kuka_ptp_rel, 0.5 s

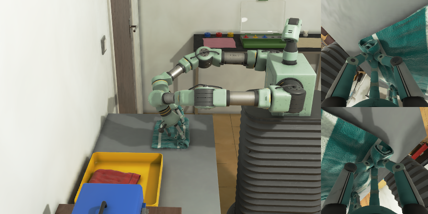R joints 96 6 -126 52 -81 109 -3, 528 -94 839, -45 -2 -89, -89 -5 45, 8, tips 0 -10 145, 10 9 146, -11 6 147. L joints 94 7 -117 53 -88 110 7, 522 71 838, -44 -2 -90, 89 4 -45, 3, tips 0 8 146, 8 -7 147, -9 -5 147. Torso joints 300. Base. Camera 446 1838 1891, 9 -89 -45, -100 -8 -2

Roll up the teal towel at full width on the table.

R: PTP_REL {A1 0.83, A2 1.43, A3 1.65, A4 2.76, A5 -1.15, A6 -6.13, A7 5.09}
R: GRIP(29.6)
L: PTP_REL {A1 0.56, A2 0.23, A3 0.68, A4 0.66, A5 -1.40, A6 -3.86, A7 2.93}
L: GRIP(38.2)
